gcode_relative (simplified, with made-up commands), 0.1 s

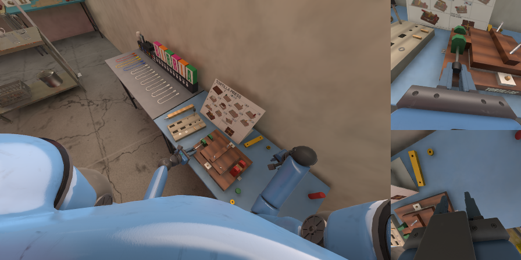R 383 -381 195, 21 -11 -97, -77 -63 -9, 42. L 445 80 60, 68 -60 -43, -66 -75 0, 20. Base. Camera 98 11 870, 53 8 -84, 16 -99 0

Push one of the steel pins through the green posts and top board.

T2 G91 G1 X1.9 Y-1.4 Z-0.4 A0.0 B0.0 C0.0 S0.0
